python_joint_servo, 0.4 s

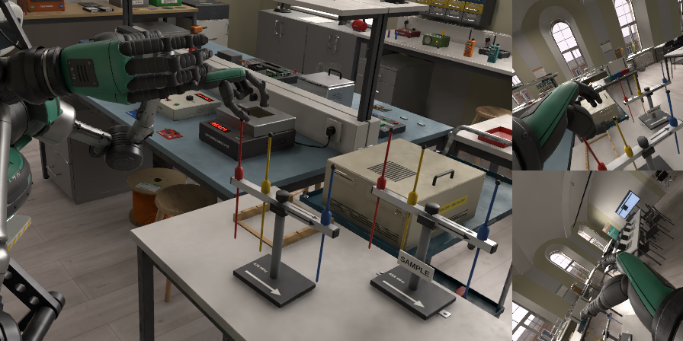R joints 62 40 -7 137 25 -85 123, 441 -199 681, 76 63 15, 62 -77 10, 96, tips 15 -12 123, 21 106 124, 4 106 125, -13 107 122, -28 104 102. L joints 46 35 -14 126 5 -97 53, 539 279 442, 61 5 -79, -67 -50 -54, 38, tips 15 -21 124, 24 -73 125, 6 -73 125, -10 -41 66, -22 -39 60. Torso joints 331. Base. Camera 558 -868 822, 0 91 -42, 100 4 7
right.servo_j([1.074, 0.690, -0.125, 2.393, 0.433, -1.484, 2.150])
right.gripper.move(0.096)
right.move_thumb(0.015, -0.012, 0.123)
right.move_index(0.021, 0.106, 0.124)
right.move_middle(0.004, 0.106, 0.125)
right.move_ring(-0.013, 0.107, 0.122)
right.move_little(-0.028, 0.104, 0.102)
left.servo_j([0.797, 0.613, -0.242, 2.197, 0.089, -1.696, 0.917])
left.gripper.move(0.038)
left.move_thumb(0.015, -0.021, 0.124)
left.move_index(0.024, -0.073, 0.125)
left.move_middle(0.006, -0.073, 0.125)
left.move_ring(-0.010, -0.041, 0.066)
left.move_little(-0.022, -0.039, 0.060)
torso.move(0.331)
base.move(0.000, 0.000, 0.000)

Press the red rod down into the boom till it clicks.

right.servo_j([1.075, 0.690, -0.126, 2.392, 0.433, -1.484, 2.150])
left.servo_j([0.899, 0.703, -0.190, 2.040, 0.357, -1.648, 0.593])
left.move_index(0.023, -0.073, 0.125)
left.move_little(-0.021, -0.039, 0.060)
